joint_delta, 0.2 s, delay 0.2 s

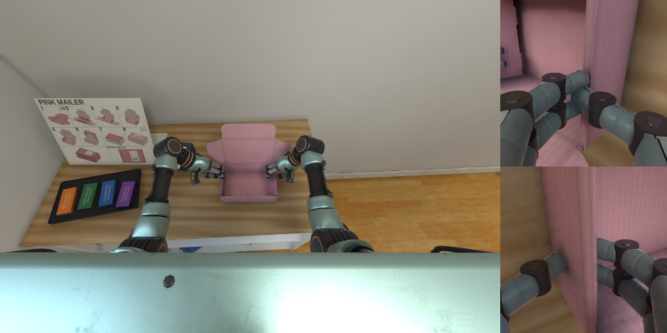R joints 13 -6 80 20 -92 -88, 491 -96 49, 0 44 -90, 0 90 44, 17, tips 0 -22 143, 12 12 144, -12 11 144. L joints 10 4 87 42 -95 -86, 472 122 86, 0 -61 -80, 0 80 -61, 0, tips 0 -1 142, 12 -4 147, -12 -4 147. Torso joints 825. Base. Head 0 60. Camera 119 0 770, 50 0 -86, 0 -100 0

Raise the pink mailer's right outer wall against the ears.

R501506493507504497483t500521492i500482493m500481493 L500498493495504497500t500502502i500505498m500506498 B500500500
